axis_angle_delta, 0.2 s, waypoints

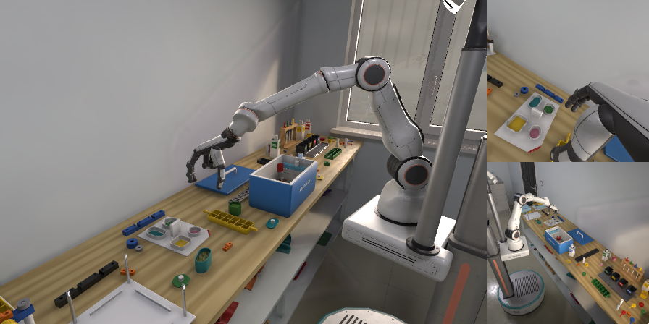R 618 444 201, -3 17 -99, 96 27 2, 99, tips 21 7 177, 34 127 178, 9 128 178, -14 57 94, -30 55 84. Base. Camera -205 1085 666, 65 -67 -35, -71 -70 2

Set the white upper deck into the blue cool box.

position: 0.7 2.5 -0.1; rotation: 0.98 -0.18 -0.07 1.5; gripper: 7.7; thumb: 0.0 1.2 0.0; index: 0.0 -1.2 0.0; middle: 0.0 -1.2 0.0; ring: 0.0 0.0 0.0; little: 0.0 0.0 0.0
base: 0.0 0.0 0.0
